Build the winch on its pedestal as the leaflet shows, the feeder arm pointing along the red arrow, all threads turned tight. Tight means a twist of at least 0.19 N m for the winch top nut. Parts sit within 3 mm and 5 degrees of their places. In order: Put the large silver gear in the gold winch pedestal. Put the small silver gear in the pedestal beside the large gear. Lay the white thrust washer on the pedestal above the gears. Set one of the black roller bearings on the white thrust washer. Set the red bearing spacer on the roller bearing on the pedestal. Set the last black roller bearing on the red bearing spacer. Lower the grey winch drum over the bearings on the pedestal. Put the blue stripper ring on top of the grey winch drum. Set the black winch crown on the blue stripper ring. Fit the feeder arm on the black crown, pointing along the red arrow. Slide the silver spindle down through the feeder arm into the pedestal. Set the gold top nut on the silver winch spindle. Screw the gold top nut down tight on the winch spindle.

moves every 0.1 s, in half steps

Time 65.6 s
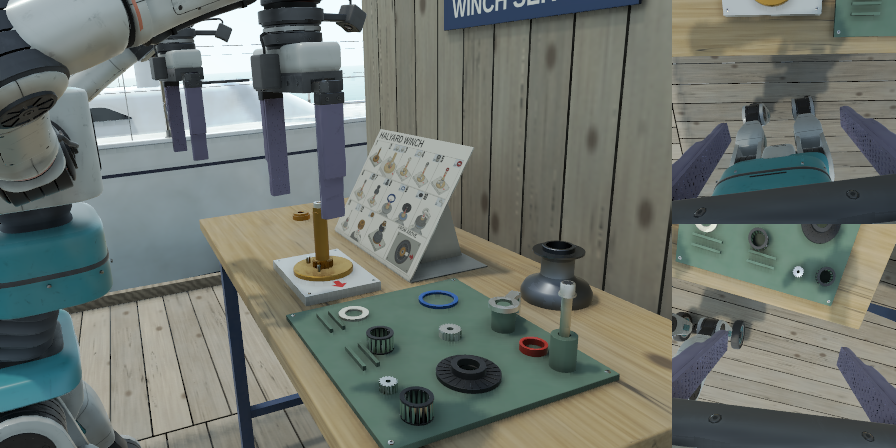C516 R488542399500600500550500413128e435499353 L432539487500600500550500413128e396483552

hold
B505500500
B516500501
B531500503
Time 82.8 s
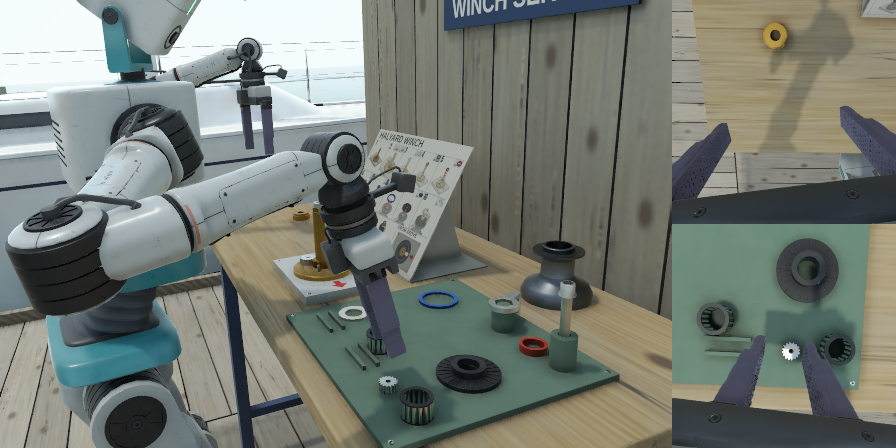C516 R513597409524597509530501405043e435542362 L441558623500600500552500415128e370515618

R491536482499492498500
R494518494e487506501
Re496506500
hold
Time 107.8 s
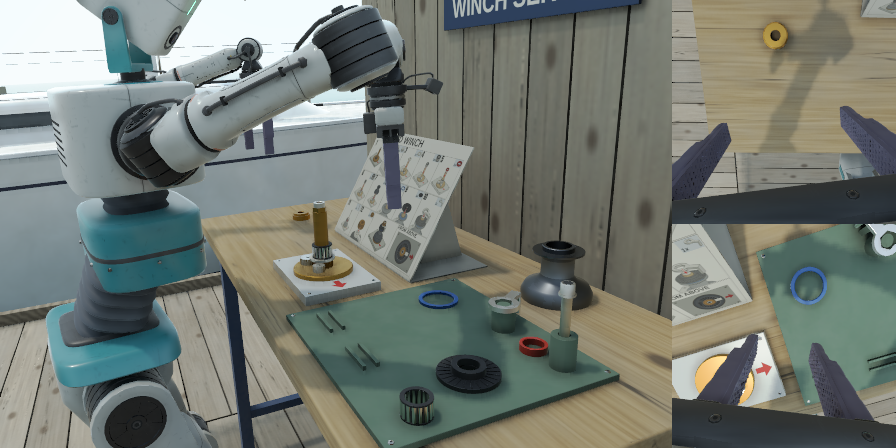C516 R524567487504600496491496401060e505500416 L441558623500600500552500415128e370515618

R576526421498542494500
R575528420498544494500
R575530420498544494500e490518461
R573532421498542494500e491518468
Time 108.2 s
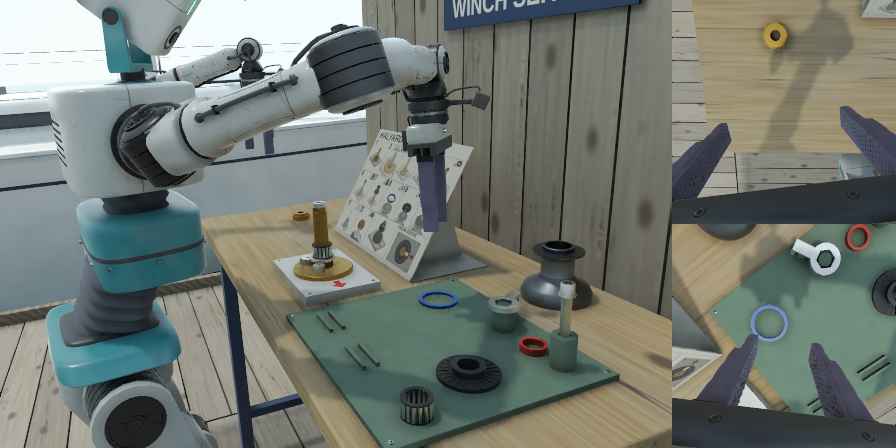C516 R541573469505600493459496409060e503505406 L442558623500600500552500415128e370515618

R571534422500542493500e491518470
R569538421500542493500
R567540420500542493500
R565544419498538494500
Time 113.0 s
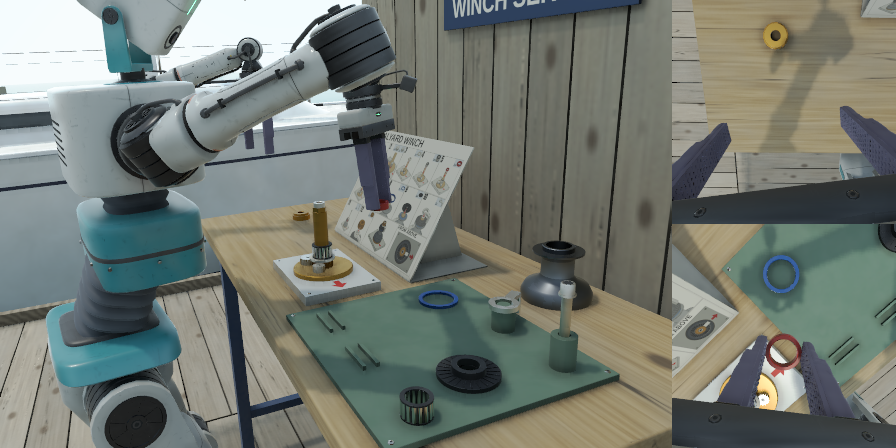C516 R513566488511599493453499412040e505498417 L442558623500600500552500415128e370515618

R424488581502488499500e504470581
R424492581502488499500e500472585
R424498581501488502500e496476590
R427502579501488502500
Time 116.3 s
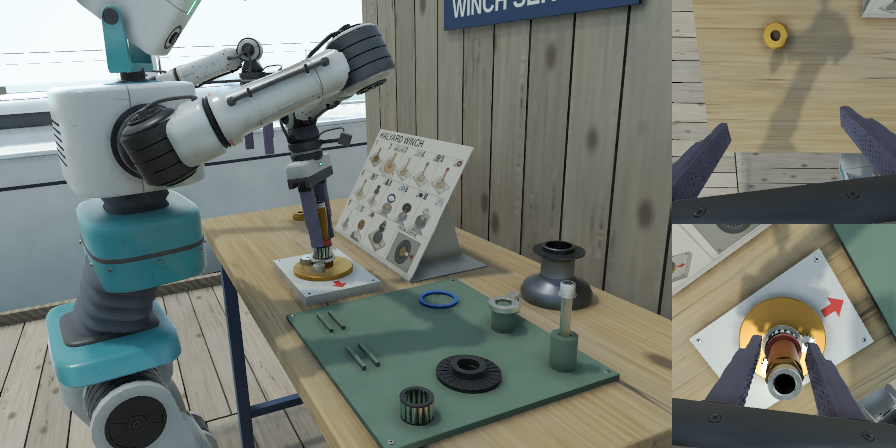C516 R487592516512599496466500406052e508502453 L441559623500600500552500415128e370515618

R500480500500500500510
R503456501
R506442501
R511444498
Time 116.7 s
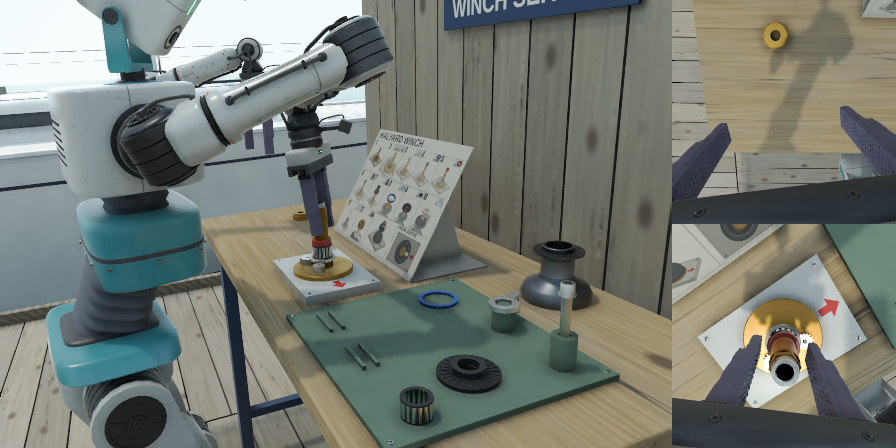C516 R488584516512599496466500406052e507499451 L441559623500600500552500415128e370515618

R534458486
R556476472499500503500e504496450
R567490448e508504426
R566498425501500502500e507514406
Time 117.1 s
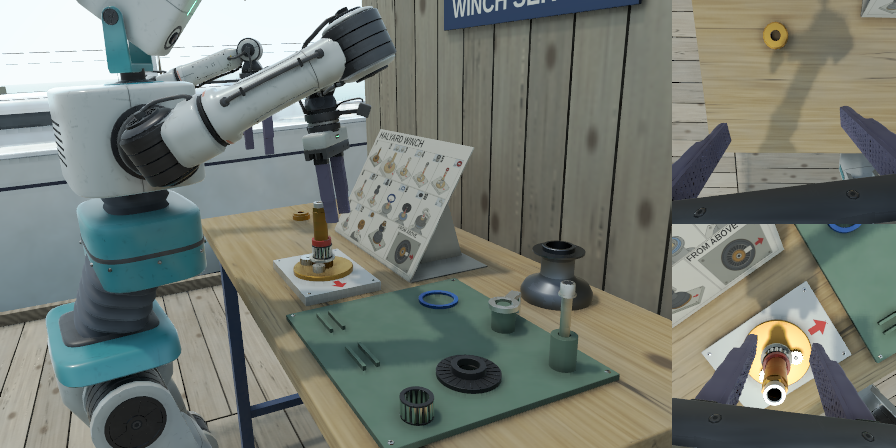C516 R498578509510599496466500406062e508497440 L442559623500600500552500415128e370515618

R558504412501500502500e502520395
R552506406501500502500e495524394
R546508405499500503500e487526397
R541510403
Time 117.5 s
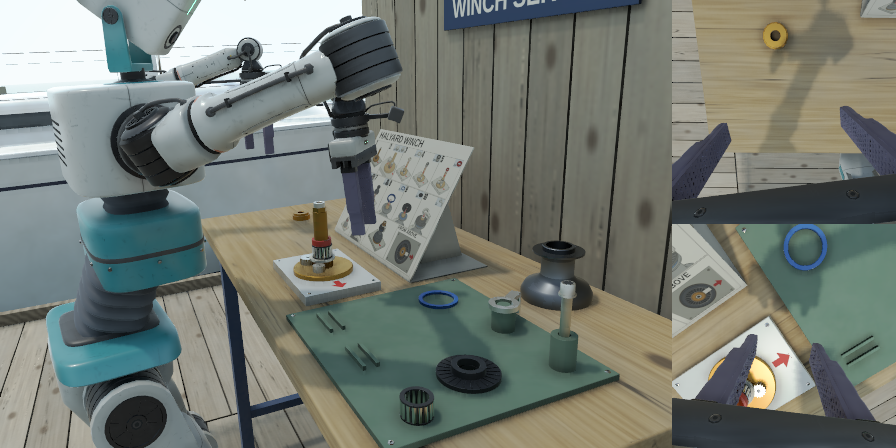C516 R510579489509600497467500406062e506503416 L442558623500600500552500415128e370515618

R537512401499500503500
R537512401
R534514400499500503500
R531514400
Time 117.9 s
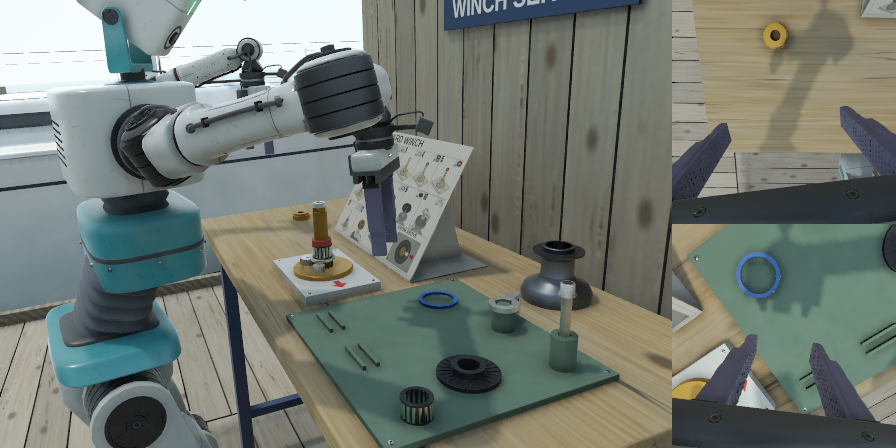C516 R517582468506600498467500406062e499512395 L442558623500600500552500415128e370515618

R528516397498502501500
R526516399499502503500
R524516400
R523518398499500503500
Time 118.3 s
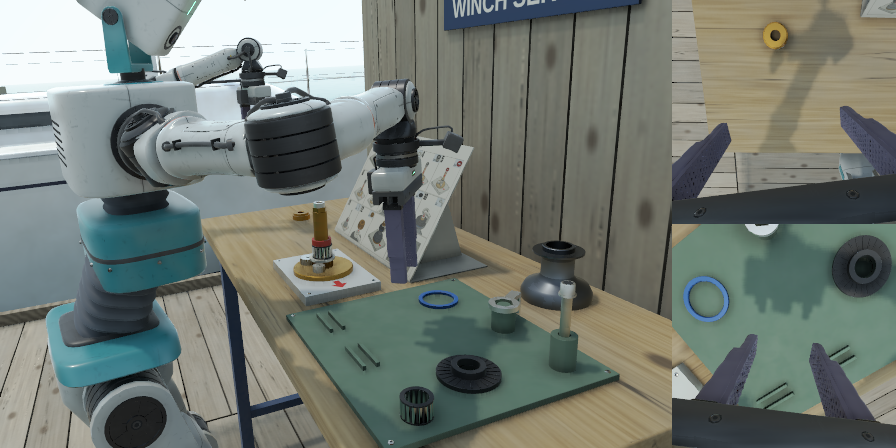C516 R523585445505600499466500406062e486523379 L442559623500600500552500415128e370515618

R519518396
R518520397
R513520397499500503500e442544468
R509522398e442546472
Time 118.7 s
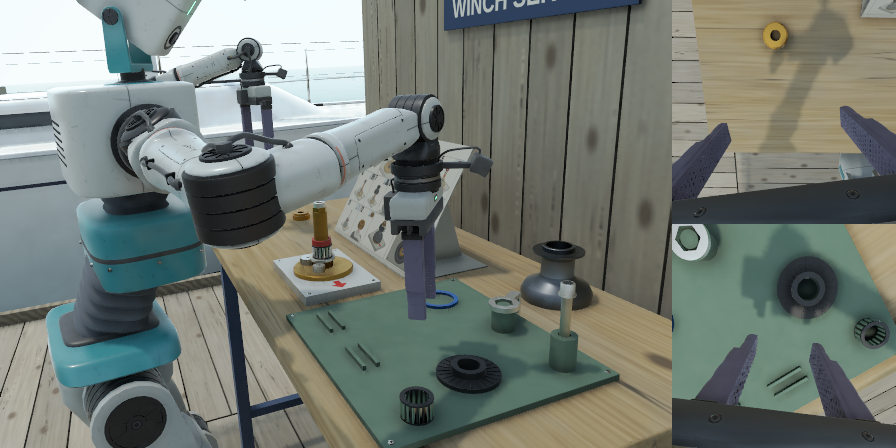C516 R526589423502600499466500406062e473533370 L441559623500600500552500415128e370515618

R504524398501500502500
R495528399
R483530406498500501500
R474528417498500501500
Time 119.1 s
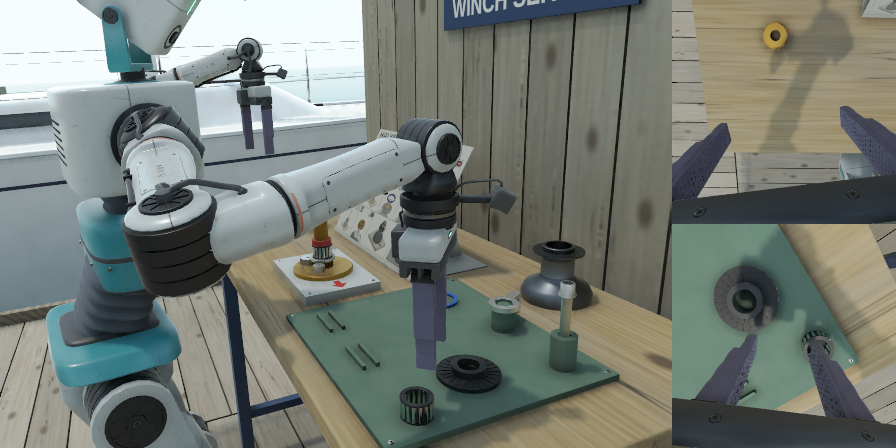C516 R525595401501600501466501406062e459541365 L442559623500600500552500415128e370515618

R471522443499500503500
R475514471e466500491
R485508491e482496495
hold
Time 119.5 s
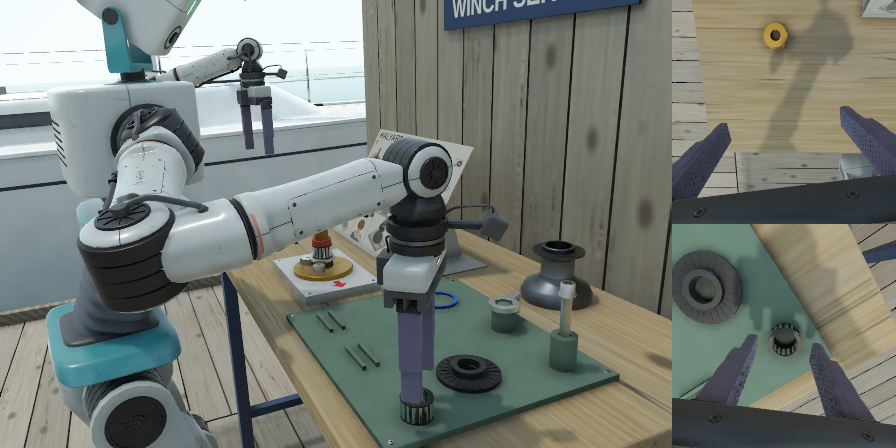C516 R520599393500600501466501406062e451543363 L441559623500600500552500415128e370515618

R500500500
hold
R500504500
R500524500
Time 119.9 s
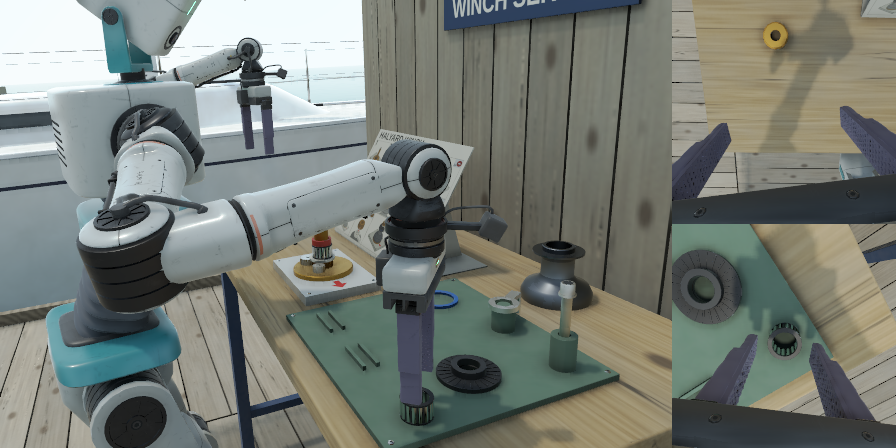C516 R520600393500600500466500406062e451543363 L441559623500600500552500415128e370515618

R499542498
R499542498
R500530500
R500516500
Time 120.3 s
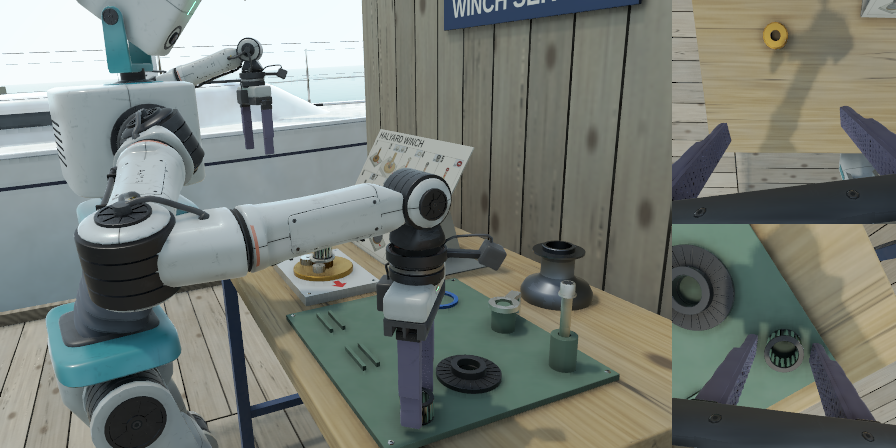C516 R520608393500600500466500406062e451543363 L442559623500600500552500415128e370515618

hold
hold
hold
R500500500500500500472
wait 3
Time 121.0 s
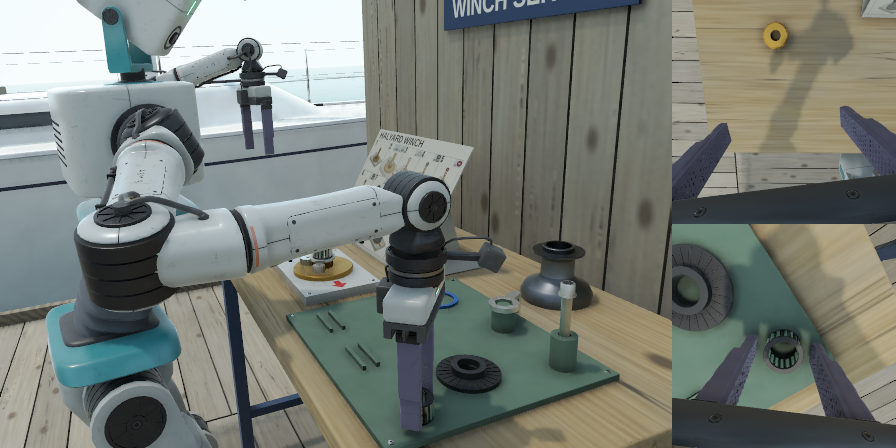C516 R520608392500600500466500406054e450543363 L441559623500600500552500415128e370515618

hold
hold
hold
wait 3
R498476511e504506502
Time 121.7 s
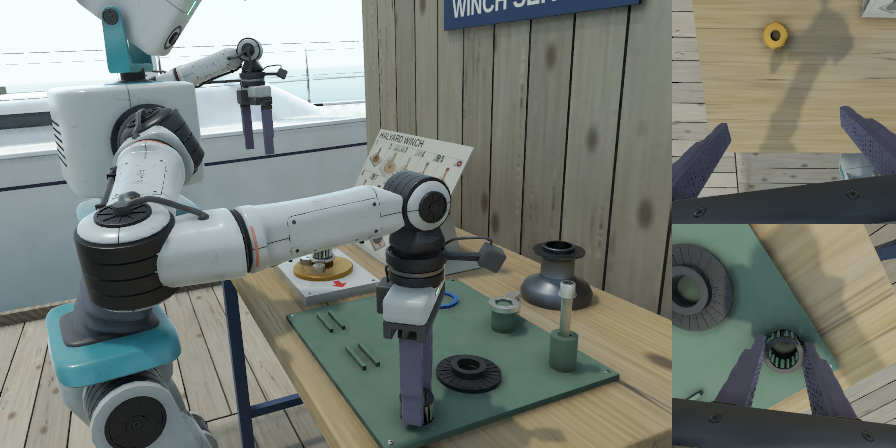C516 R520608393500600500466500406042e450543363 L442559623500600500552500415128e370515618

R494454525e506502501
R486442549e515494502
R479440572e529490505
R477444588e535476504
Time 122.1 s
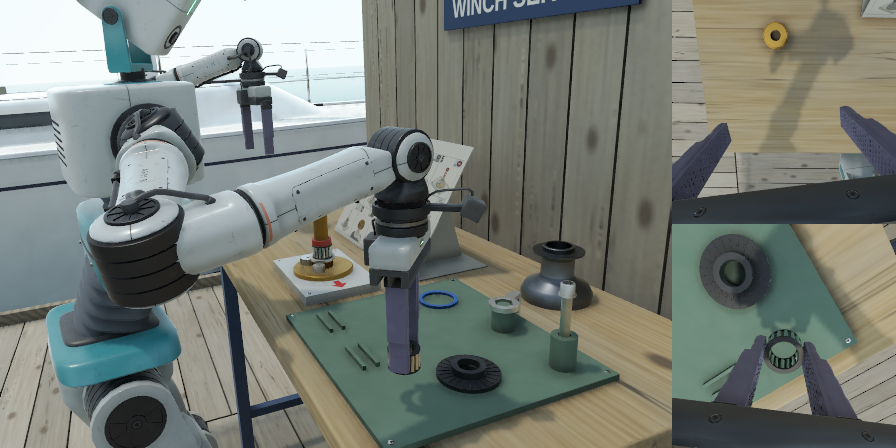C516 R516595405501600500466500406042e454542364 L441559623500600500552500415128e370515618

R474450594
R473456595
R473458595
R474458597
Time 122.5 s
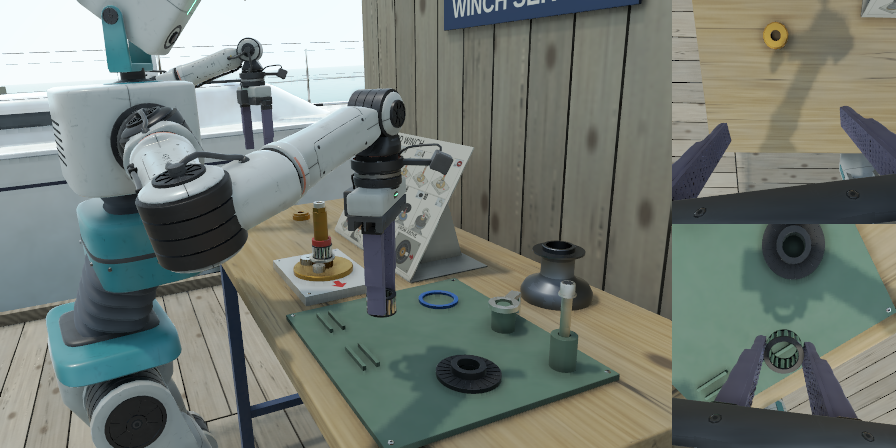C516 R511585426500600500466500406042e465535366 L442559623500600500552500415128e370515618

R474460597
R473462600
R473464600
R473464600
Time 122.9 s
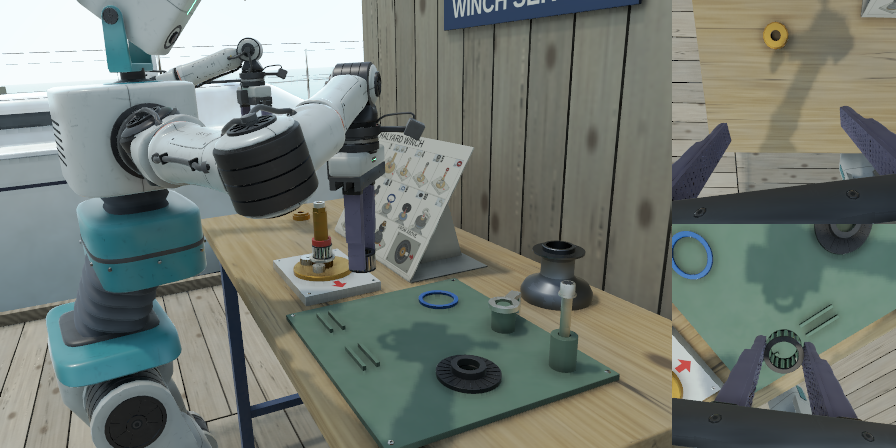C516 R505577447500600499466499406042e482526375 L442559623500600500552500415128e370515618

R473466600e572444568
R473468600
R474468601
R474470601
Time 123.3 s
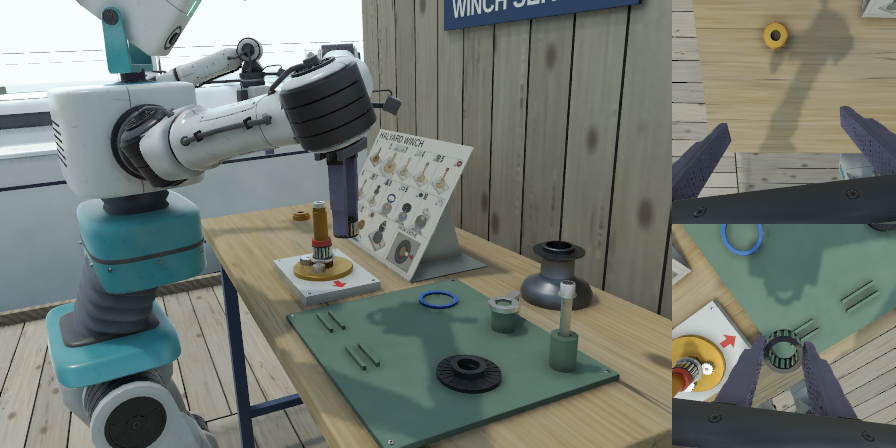C516 R499570469500600499466499406042e497513392 L441558623500600500552500415128e370515618

R473472600
R472472603e535446601
R472476603e526448604
R472478603
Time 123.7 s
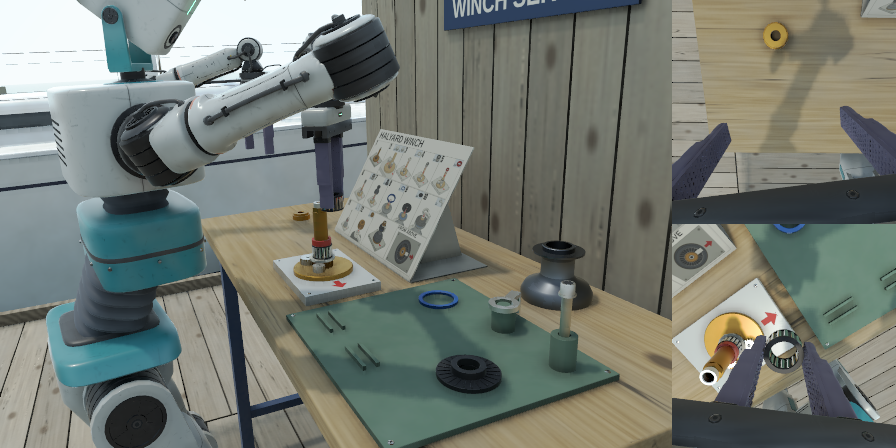C516 R493564491500600499466499406042e506502415 L441559623500600500552500415128e370515618

R472482603
R474488601
R474498594
R481510571e497492570
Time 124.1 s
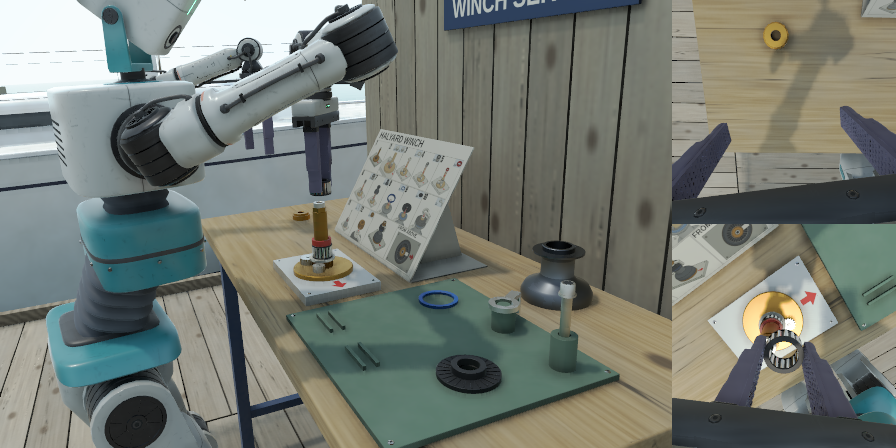C516 R487563512500600499466499406042e507497438 L441559623500600500552500415128e370515618

R489518542e497496540
R497514518
R500506504
hold
hold
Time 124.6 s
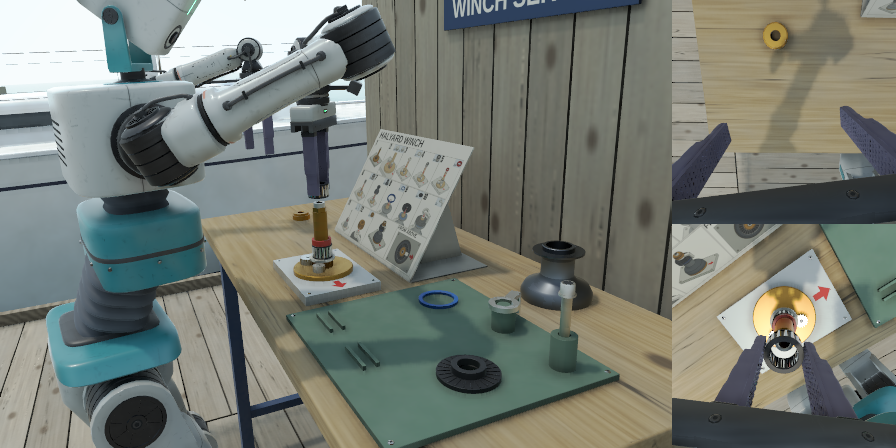C516 R487565516500600500466500406042e507496443 L442559623500600500552500415128e370515618

R501514497
R501526497
R500532500
R500530500
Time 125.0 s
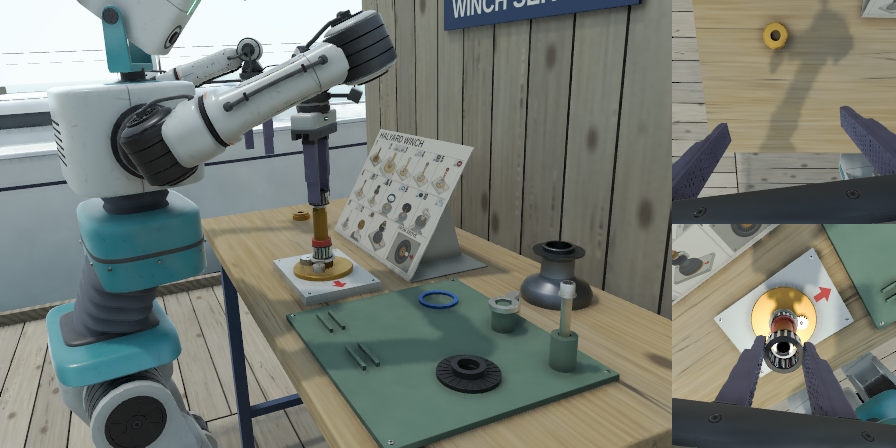C516 R487570516500600500466500406042e508499444 L442559623500600500552500415128e370515618

R500536500
R500544500
R500556500
R500564500
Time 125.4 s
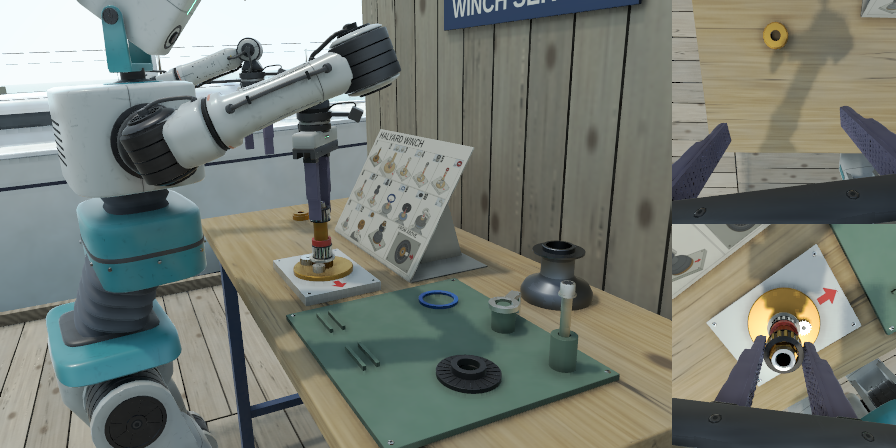C516 R487580516500600500466500406042e510503445 L441559623500600500552500415128e370515618

R500552500
R500534500e502508506
R500516500
hold
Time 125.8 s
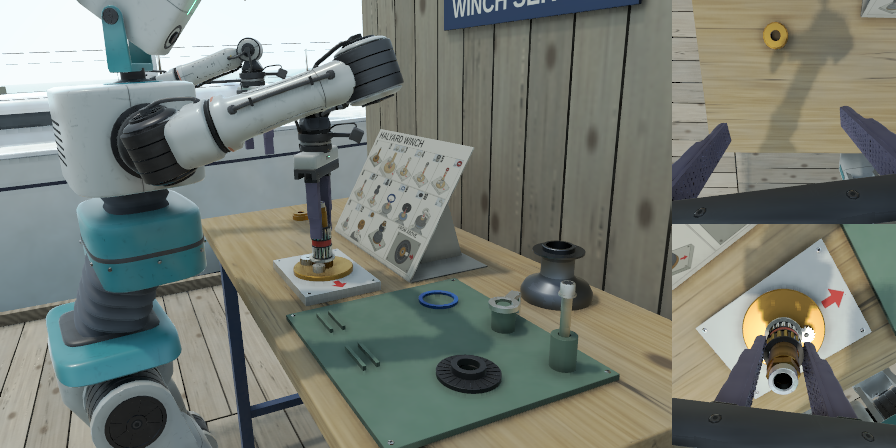C516 R487588516500600500466500406042e510506446 L441558623500600500552500415128e370515618

hold
R500500500500500500512
hold
hold
hold
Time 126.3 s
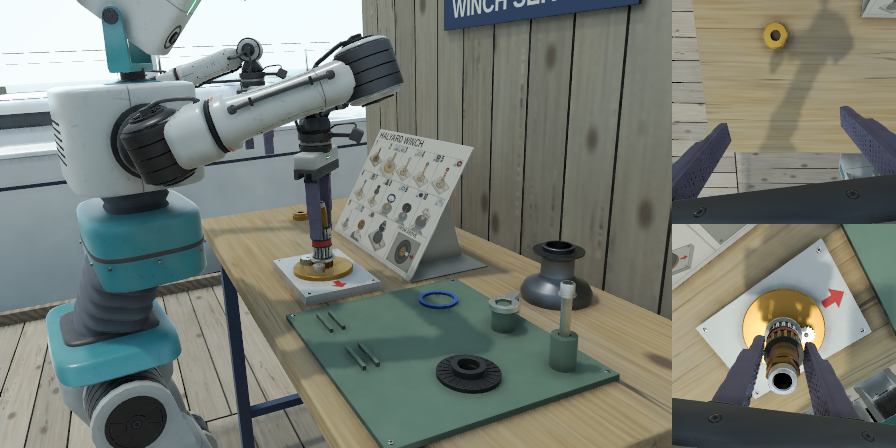C516 R487588516500600500466500406054e510506446 L441559623500600500552500415128e370515618

hold
hold
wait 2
R500484500500500500540
R500464500500500500540
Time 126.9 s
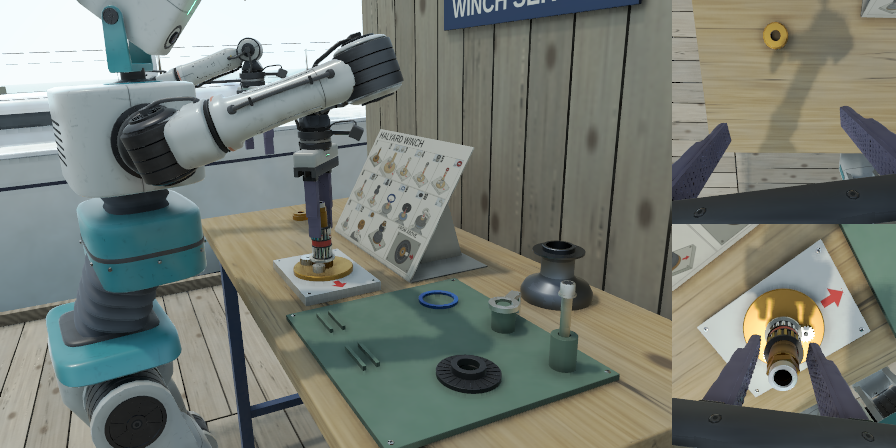C516 R487585516500600501466501406054e510506446 L442559623500600500552500415128e370515618

R502438499500500500540
R500416500500500500540
R500404500500500500540
R502410496499500498524
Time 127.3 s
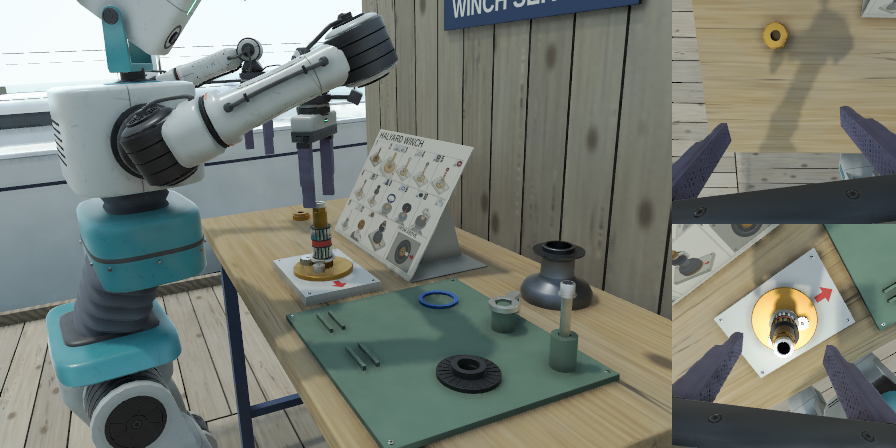C516 R487567516500600501466501406096e508499443 L441559623500600500552500415128e370515618

R514436481499496498500
R532466465501494497500e496488460
R564488455501490494500e501502445
R588498452500488493500
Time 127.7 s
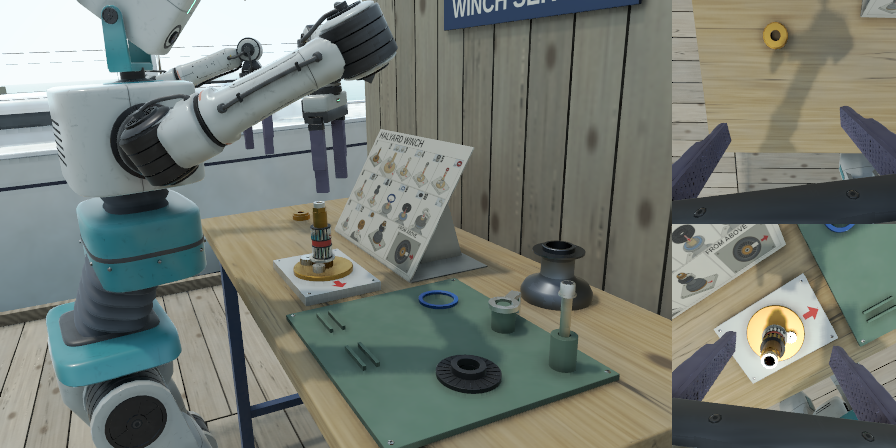C516 R497560508504600501472502404110e507496435 L441558623500600500552500415128e370515618

R600506453499486491500
R604512455499486491500
R605514460499486491500
R604514463499486491500
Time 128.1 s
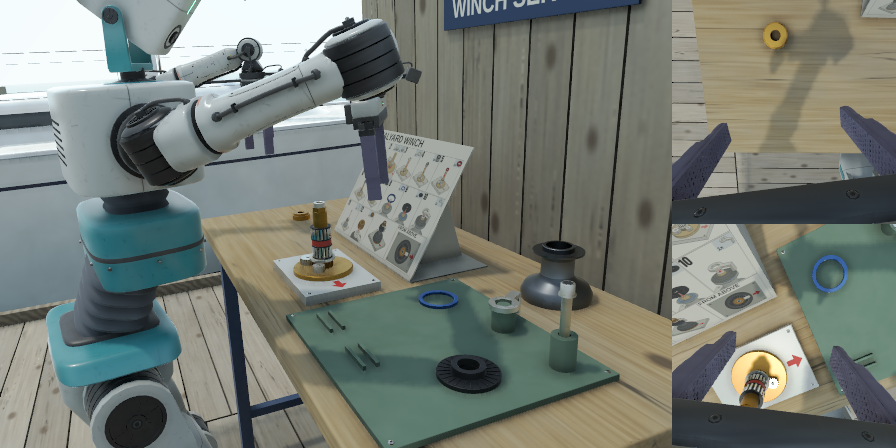C516 R519563499509600502483504402110e508502423 L441559623500600500552500415128e370515618

R605514464500486488500e498516471
R605516464500488488500e498514475
R605516467499488491500e501516483
R606520469499486491500e504520491
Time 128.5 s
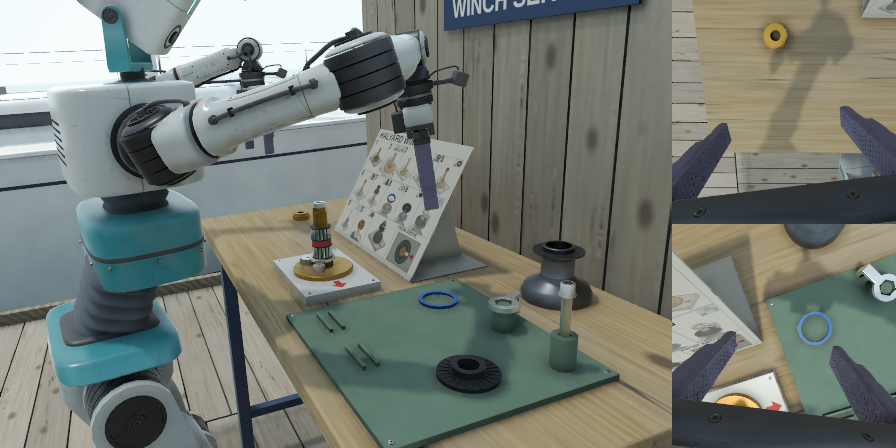C516 R542566491515599503493504400110e508506418 L442558623500600500552500415128e370515618

R607522470500486488500e504520495
R606522473500486488500e506514506
R607522475498486489500
R608522477498486489500
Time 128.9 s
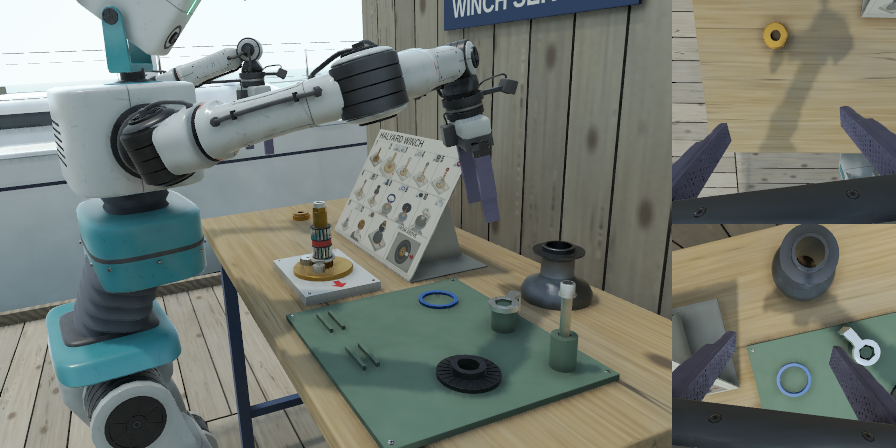C516 R566571484521598504504503400110e509510419 L441558623500600500552500415128e370515618

R608524479498486489500
R607528482500488488500
R604532489500488488500
R599532496498488489500
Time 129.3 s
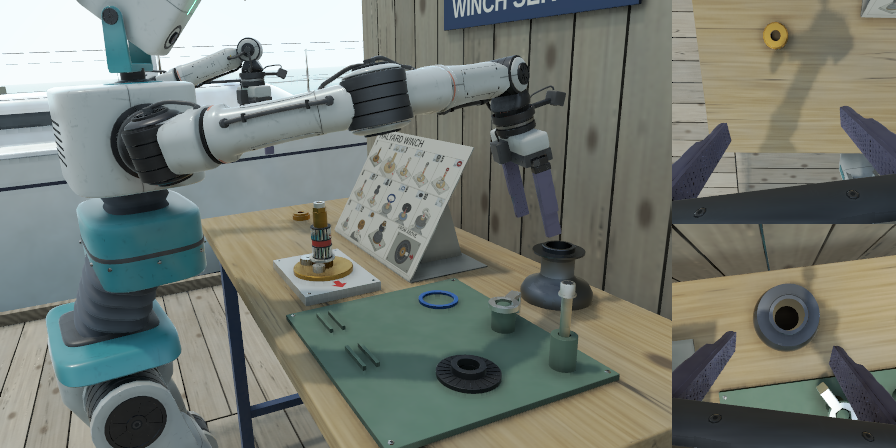C516 R588578480527596505513501401110e512515427 L442558623500600500552500415128e370515618

R575530507499490491500
R547526515500492493500
R523514514
hold
